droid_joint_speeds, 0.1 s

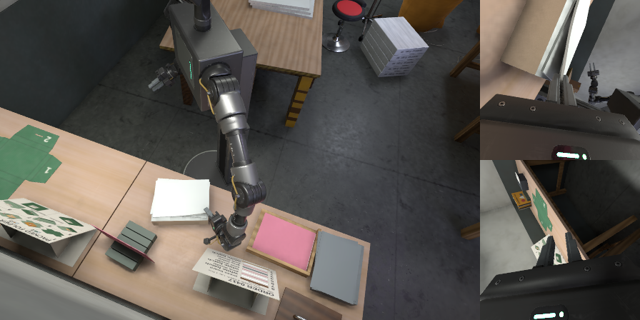R joints -51 30 -24 134 35 -19 -83, 257 -299 207, 87 0 -50, -50 0 -87, 22. L joints 8 65 -76 58 -9 75 -78, 226 467 95, 18 -92 -34, 7 -34 94, 4. Torso joints 937. Base. Camera 378 935 1386, -28 -44 -85, -91 41 8

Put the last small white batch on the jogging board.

[0.00, 0.00, 0.00, 0.00, 0.00, 0.00, 0.00, 0.80, -0.02, 0.17, 0.04, 0.30, -0.05, -0.24, 0.06, 1.00, 0.001, 0.000, 0.000, 0.00]
